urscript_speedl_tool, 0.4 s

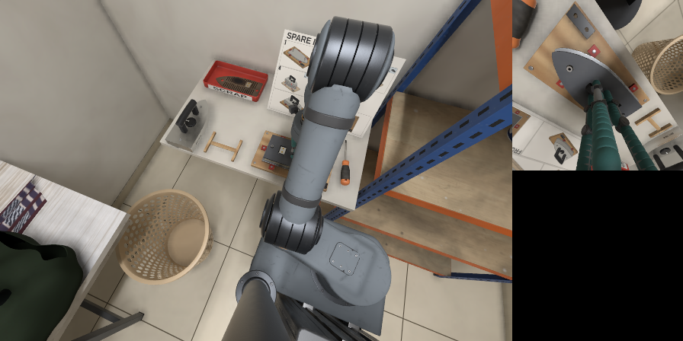R 155 694 367, -1 100 0, -35 0 -94, 23. Base. Camera 759, 0 92 40, 100 0 0

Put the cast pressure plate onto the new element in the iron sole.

speedl(in_tool([0.001, 0.001, 0.038, -0.01, 0.00, 0.01]), a=5)
rq_move(236)
set_base([0.000, 0.000, 0.000])
